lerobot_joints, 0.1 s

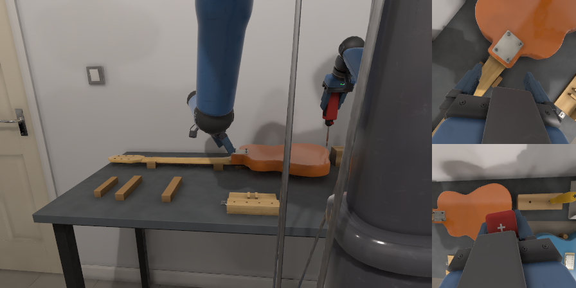R joints -7 23 105 1 -100 -1, 629 -147 260, 46 7 -88, 14 -99 0, 46. L joints 17 21 76 29 -91 -77, 596 259 100, 23 -44 -87, -88 -47 0, 94. Torso joints 800. Base. Camera -389 195 391, 96 10 -27, 10 -100 -2
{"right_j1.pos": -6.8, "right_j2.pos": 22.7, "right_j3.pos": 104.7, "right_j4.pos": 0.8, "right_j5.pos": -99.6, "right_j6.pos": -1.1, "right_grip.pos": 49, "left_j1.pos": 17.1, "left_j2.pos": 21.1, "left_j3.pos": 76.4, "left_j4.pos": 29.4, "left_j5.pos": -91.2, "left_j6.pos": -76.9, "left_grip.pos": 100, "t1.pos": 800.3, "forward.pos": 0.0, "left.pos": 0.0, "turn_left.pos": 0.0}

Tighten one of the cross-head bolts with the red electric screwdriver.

{"right_j1.pos": -12.3, "right_j2.pos": 23.3, "right_j3.pos": 103.8, "right_j4.pos": 0.6, "right_j5.pos": -98.8, "right_j6.pos": -0.7, "right_grip.pos": 39, "left_j1.pos": 17.1, "left_j2.pos": 21.1, "left_j3.pos": 76.5, "left_j4.pos": 29.5, "left_j5.pos": -91.2, "left_j6.pos": -76.9, "left_grip.pos": 100, "t1.pos": 800.4, "forward.pos": 0.2, "left.pos": 0.0, "turn_left.pos": 0.0}
